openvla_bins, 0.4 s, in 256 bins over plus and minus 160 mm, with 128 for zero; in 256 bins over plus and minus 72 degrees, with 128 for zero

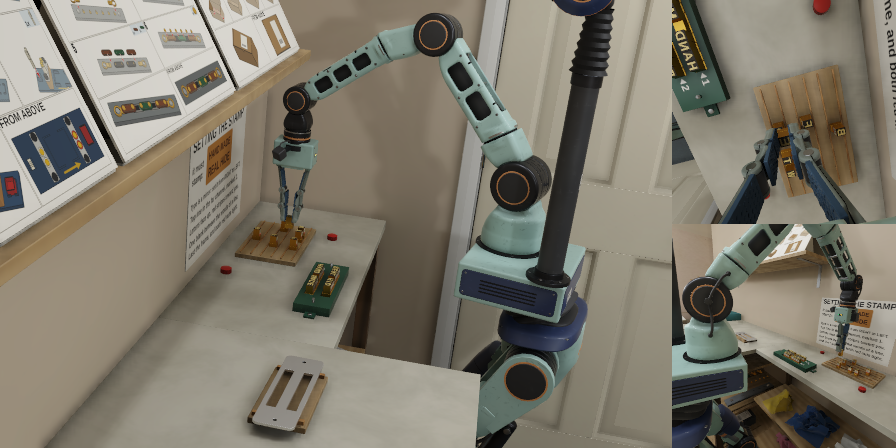R -111 -27 2169, -10 93 35, -98 -16 14, 15. Base. Camera 1665, 10 -93 -35

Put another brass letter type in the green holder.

160 162 45 128 128 128 21 128 128 128
